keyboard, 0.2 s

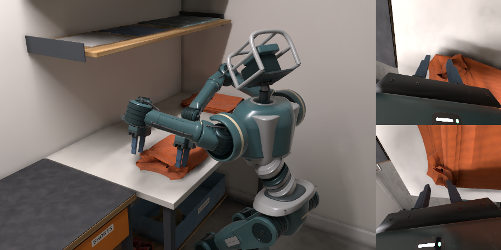R -23 741 1334, -18 93 -31, 47 36 81, 40. L -218 733 1440, -14 96 -23, 48 27 84, 40. Base. Camera 1595, 0 39 92, 100 -1 0

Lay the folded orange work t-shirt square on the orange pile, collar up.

R> a2 r23 s3 k1 L> d3 r23
